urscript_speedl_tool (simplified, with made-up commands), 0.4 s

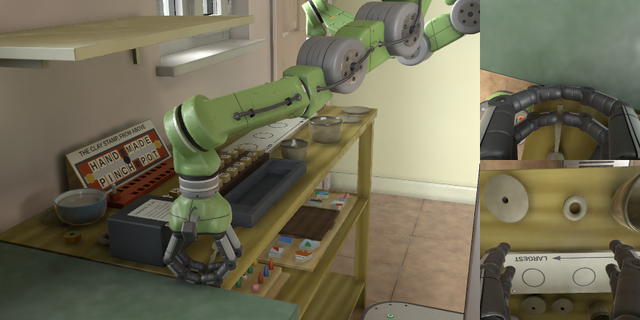R 223 353 1706, 0 100 0, -40 0 -92, 126, tips 18 -74 147, 18 74 147, -18 74 147, -18 -74 147. L -71 455 787, 0 100 0, -99 0 16, 0, tips 18 7 130, 18 -6 130, -18 -10 130, -18 10 130. Base. Camera 453, -1 31 95, 100 3 0

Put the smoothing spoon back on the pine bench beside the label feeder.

right: speedl(in_tool([0.000, 0.000, 0.000, 0.00, 0.00, 0.00]), a=5)
right: rq_move(0)
right: set_thumb([0.000, 0.000, 0.000])
right: set_index([0.000, 0.000, 0.000])
right: set_middle([0.000, 0.000, 0.000])
right: set_ring([0.000, 0.000, 0.000])
left: speedl(in_tool([-0.002, 0.000, -0.002, 0.00, 0.00, 0.00]), a=5)
left: rq_move(255)
left: set_thumb([0.000, 0.000, 0.000])
left: set_index([0.000, 0.000, 0.000])
left: set_middle([0.000, 0.000, 0.000])
left: set_ring([0.000, 0.000, 0.000])
set_base([0.000, 0.000, 0.000])
